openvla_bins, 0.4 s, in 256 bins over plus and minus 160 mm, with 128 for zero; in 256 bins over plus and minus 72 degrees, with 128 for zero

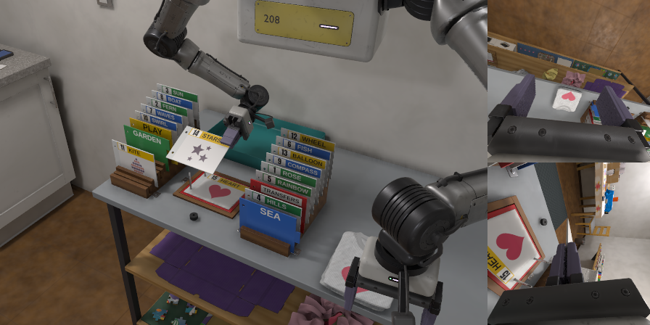R -47 -60 1399, -46 79 -40, -22 -54 -82, 2. L 206 207 674, 0 82 57, -92 -23 33, 94. Base. Camera 943, 0 -82 -57

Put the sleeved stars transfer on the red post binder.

155 164 159 106 120 139 0 128 128 128 128 128 128 255 128 128 128
